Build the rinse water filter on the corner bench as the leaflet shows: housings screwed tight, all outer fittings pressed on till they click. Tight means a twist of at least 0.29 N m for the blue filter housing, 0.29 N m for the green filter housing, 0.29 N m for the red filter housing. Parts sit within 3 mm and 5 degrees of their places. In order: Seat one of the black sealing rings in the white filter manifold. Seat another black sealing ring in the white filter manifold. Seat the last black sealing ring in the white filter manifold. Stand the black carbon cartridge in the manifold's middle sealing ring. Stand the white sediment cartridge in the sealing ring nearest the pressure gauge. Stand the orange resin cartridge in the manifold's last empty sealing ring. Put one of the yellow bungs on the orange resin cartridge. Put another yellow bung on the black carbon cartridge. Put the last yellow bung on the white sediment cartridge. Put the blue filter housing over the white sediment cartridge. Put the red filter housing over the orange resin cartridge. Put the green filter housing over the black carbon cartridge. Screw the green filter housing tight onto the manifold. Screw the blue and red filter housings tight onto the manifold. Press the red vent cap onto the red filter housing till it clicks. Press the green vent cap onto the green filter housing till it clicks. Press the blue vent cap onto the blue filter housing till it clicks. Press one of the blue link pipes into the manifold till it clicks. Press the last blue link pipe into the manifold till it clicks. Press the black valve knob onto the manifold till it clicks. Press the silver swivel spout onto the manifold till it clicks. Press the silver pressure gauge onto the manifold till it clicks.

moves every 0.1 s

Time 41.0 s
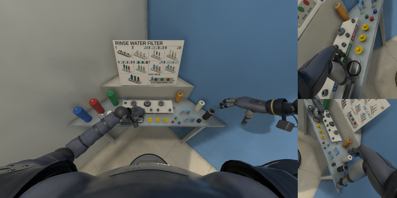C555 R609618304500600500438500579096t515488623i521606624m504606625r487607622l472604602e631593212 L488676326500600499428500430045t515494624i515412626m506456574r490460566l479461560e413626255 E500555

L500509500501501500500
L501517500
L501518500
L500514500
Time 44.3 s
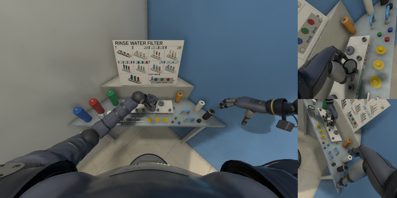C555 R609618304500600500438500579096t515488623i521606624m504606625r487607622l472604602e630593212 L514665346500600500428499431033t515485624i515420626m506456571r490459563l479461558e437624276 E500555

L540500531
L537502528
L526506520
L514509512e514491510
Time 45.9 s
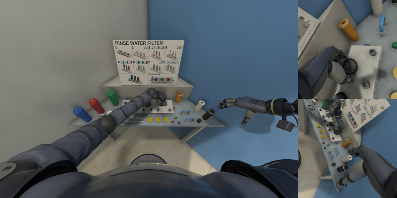C555 R609618304500600500438500579096t515488623i521606624m504606625r487607622l472604602e631593212 L530674359500600500428500431037t515488624i515418626m506456572r490459564l478461558e454616289 E500555

L500504500l501500501
L500504500
L500504500t500504500i500496500m500500501
Li500496500l500500501
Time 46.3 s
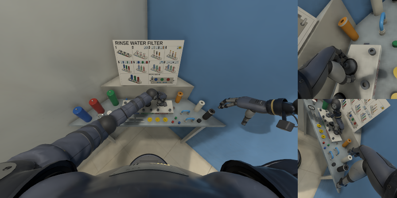C555 R609618304500600500438500579096t515488623i521606624m504606625r487607622l472604602e631593212 L530676359500600500428500431039t515490624i515416626m506456573r490459565l479461559e455616289 E500555

Lt500504500r500501501
Lt500501500m500500501
hold
hold
L499490500t500501500i500499500
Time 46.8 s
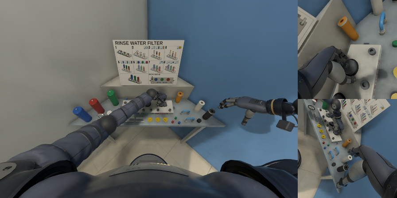C555 R609618304500600500438500579096t515488623i521606624m504606625r487607622l472604602e631593212 L530676359500600500428500431043t515493624i515413626m506456574r490460566l479461560e455616289 E500555

L497479499
L486472495
L472473489
L460481484499499500500
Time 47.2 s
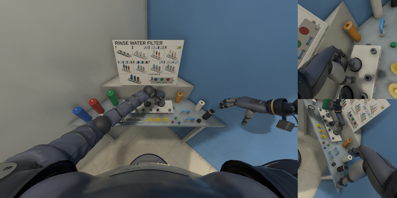C555 R609618304500600500438500579096t515488623i521606624m504606625r487607622l472604602e630593212 L524665356500600501428500431045t515494624i515412626m506456574r490460566l479461560e446617288 E500555

L452490481
L448494479
L448496479
L449498479
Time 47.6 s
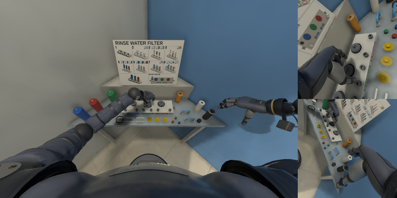C555 R609617304500600500438500579096t515488623i521606624m504606625r487607622l472604602e631593212 L503662348500600500428500430045t515494624i515412626m506456574r490460566l479461560e426620279 E500555

L449500479
L449502479
L448504480
L449506480
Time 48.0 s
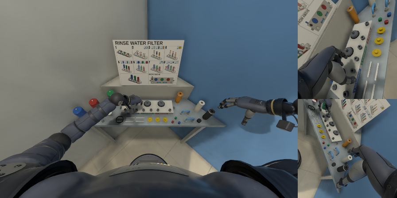C555 R609618304500600500438500579096t515488623i521606624m504606625r487607622l472604602e631593212 L483662340500600500428500430045t515494624i515412626m506456574r490460566l479461560e406617267 E500555

L450508480
L450509480
L451510480
L455515482
